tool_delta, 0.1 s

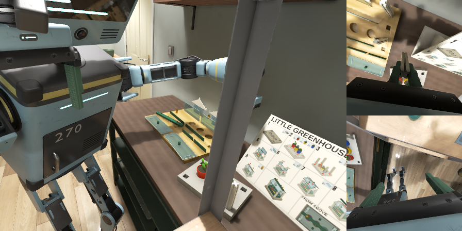R -189 134 251, 0 100 0, -50 0 -86, 110. L 330 366 748, 1 100 0, 59 0 -80, 19. Base. Camera 600, 3 44 90, 100 -7 0

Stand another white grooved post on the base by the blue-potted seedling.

R500500500 L466540496500499495492 B500500500
